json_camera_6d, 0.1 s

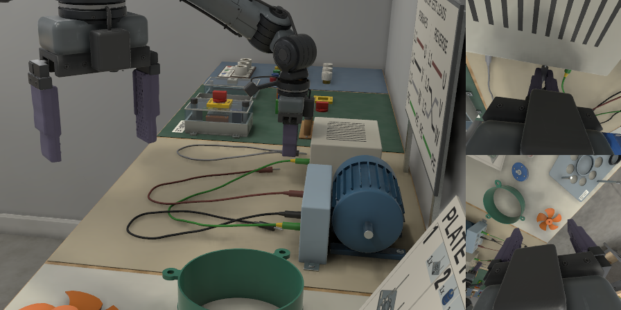R -135 -18 643, -2 94 35, -81 19 -55, 94. L 121 -12 1340, -2 94 35, -16 34 -93, 11. Base. Camera 513, 1 -94 -35
{"right": {"position": [-0.135, -0.018, 0.643], "rotation": [0.581, 0.290, -0.760, -0.813, 0.190, -0.550], "gripper": 0.094}, "left": {"position": [0.121, -0.012, 1.340], "rotation": [0.987, 0.074, -0.146, -0.162, 0.342, -0.926], "gripper": 0.011}, "base": [0.000, 0.000, 0.000]}

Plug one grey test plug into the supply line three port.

{"right": {"position": [-0.135, -0.018, 0.643], "rotation": [0.581, 0.290, -0.760, -0.814, 0.190, -0.550], "gripper": 0.094}, "left": {"position": [0.121, -0.012, 1.340], "rotation": [0.986, 0.073, -0.147, -0.163, 0.341, -0.926], "gripper": 0.000}, "base": [0.000, 0.000, 0.000]}
